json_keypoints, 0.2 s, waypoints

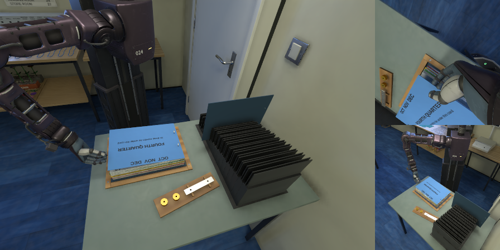R 243 -374 94, 77 60 -23, -11 -24 -96, 12, tips 13 27 104, 18 53 106, 4 52 105, -11 52 102, -24 52 92. Base. Camera 703 -518 660, -39 61 -70, 81 59 6
{"arm": {"points": [150.8, -446.3, 121.6, 244.5, -370.5, 109.2, 241.1, -378.4, 77.9], "thumb": [12.9, 27.0, 104.4], "index": [18.5, 52.7, 105.6], "middle": [3.9, 51.5, 104.8], "ring": [-11.0, 52.4, 102.2], "little": [-23.8, 52.4, 91.9]}, "base": [0.0, 0.0, 0.000]}

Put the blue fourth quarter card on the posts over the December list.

{"arm": {"points": [138.7, -460.3, 129.6, 232.3, -384.1, 119.2, 230.4, -393.3, 87.5], "thumb": [13.0, 26.6, 104.4], "index": [17.7, 52.0, 105.6], "middle": [3.9, 51.4, 104.7], "ring": [-10.8, 53.2, 102.4], "little": [-22.9, 54.4, 91.9]}, "base": [0.0, 0.1, 0.001]}
